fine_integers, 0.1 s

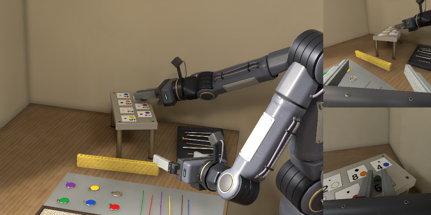R 698 172 135, 82 49 -29, 51 -86 0, 15. L 316 375 140, 97 -17 -17, -20 -97 -15, 110. Camera -488 1219 760, 66 -64 -39, -68 -73 6
69835,17153,13537,-22205,-6079,-16424,1482,31577,37489,14029,23572,-3896,20172,11000

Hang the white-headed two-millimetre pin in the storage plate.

69347,16879,14016,-22194,-6072,-16412,1482,31593,37500,14015,23569,-3906,20187,11000
